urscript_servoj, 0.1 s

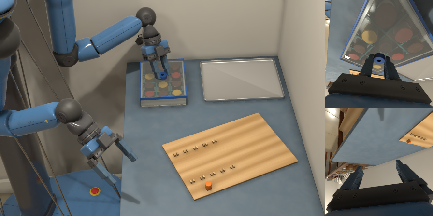R joints 5 -27 145 -12 -69 14, 405 -289 187, 72 -26 -64, 35 94 0, 94. L joints 33 -11 122 27 -103 -71, 380 296 66, 31 -32 -90, 72 70 0, 32. Torso joints 690. Base. Camera 798 -1248 1358, -20 71 -68, 97 23 -4
servoj([0.0894, -0.4749, 2.5341, -0.2147, -1.2124, 0.2489]) # right
rq_move(0) # right
servoj([0.5799, -0.1979, 2.1231, 0.4639, -1.8009, -1.2411]) # left
rq_move(169) # left
set_torso([0.690])
set_base([0.000, 0.000, 0.0000])

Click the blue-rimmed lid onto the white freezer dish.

servoj([0.0904, -0.4757, 2.5345, -0.2139, -1.2116, 0.2482]) # right
servoj([0.5781, -0.1974, 2.1104, 0.4606, -1.7947, -1.2435]) # left
rq_move(255) # left
set_base([0.000, 0.000, -0.0002])
